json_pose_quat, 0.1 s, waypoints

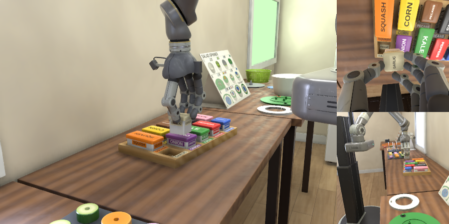R 491 101 999, 1 -6 -100, 13 -99 6, 49, tips 0 -33 175, 30 36 179, 0 39 179, -30 9 171. Base. Camera -97 770 1220, 67 -70 -24, -72 -69 -2
{"arm": {"position": [0.491, 0.101, 0.999], "rotation": [0.028, 0.997, 0.065, 0.001], "gripper": 0.049, "thumb": [0.000, -0.033, 0.175], "index": [0.030, 0.036, 0.179], "middle": [0.000, 0.039, 0.179], "ring": [-0.030, 0.009, 0.171]}, "base": [0.000, 0.000, 0.000]}

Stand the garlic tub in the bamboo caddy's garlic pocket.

{"arm": {"position": [0.498, 0.136, 0.985], "rotation": [0.028, 0.998, 0.052, 0.001], "gripper": 0.034, "thumb": [0.000, 0.005, 0.158], "index": [0.030, 0.007, 0.171], "middle": [0.000, 0.009, 0.170]}, "base": [0.000, 0.000, 0.001]}
